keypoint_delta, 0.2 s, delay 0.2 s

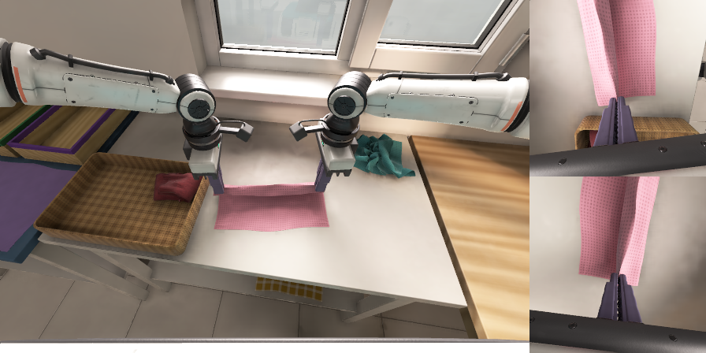R 144 471 339, 0 100 0, -3 0 100, 3. L -119 472 331, 0 100 0, 3 0 -100, 3. Base. Head 0 52. Camera 1297, 0 79 61, 100 0 0

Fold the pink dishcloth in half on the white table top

R501512479500500496500500505 L501512480500500496500500505 B500500500 E500500
